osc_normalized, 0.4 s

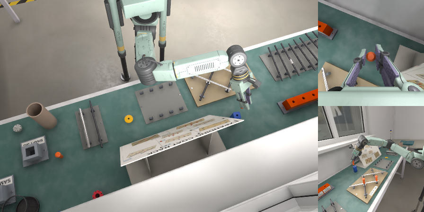R 786 311 162, 53 25 -81, 44 -90 1, 23. Base. Camera 1085 -210 1094, -39 14 -91, 29 96 2

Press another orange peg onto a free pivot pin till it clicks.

[-0.557, 0.060, -0.010, -0.004, -0.001, 0.232, 1.00, 0.000, 0.000, 0.000]
